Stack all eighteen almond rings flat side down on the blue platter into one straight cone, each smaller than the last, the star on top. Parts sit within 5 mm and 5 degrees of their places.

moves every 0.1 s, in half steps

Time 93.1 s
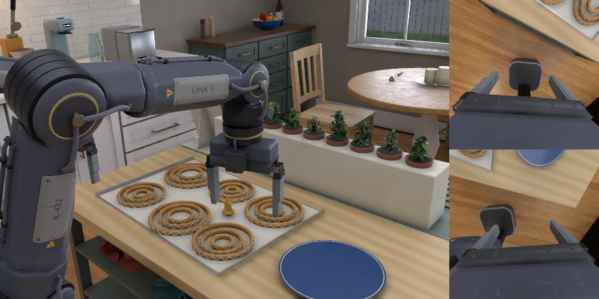C522 R504602436500600500590500457110e448533382 L405615503500600500590500457110e340535465

R498498499 L498498499
B503501504
B513503515
B525505529
B537508543
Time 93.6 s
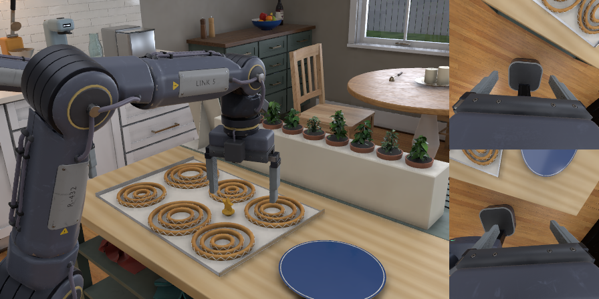C522 R504602451500600500593500462110e450533391 L400615512500600500593500462110e338535469

R497500505 B546511554
B554514564
B557515569
B560516573
B561516572
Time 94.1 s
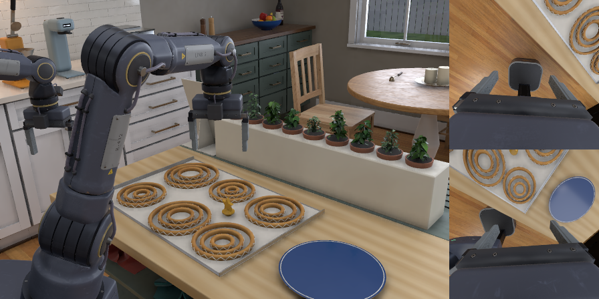C522 R490602514500600500599500487110e453533440 L374615548500600500599500487110e326535489

B558516569
B551514561
B544511553
B534508541
B522505526
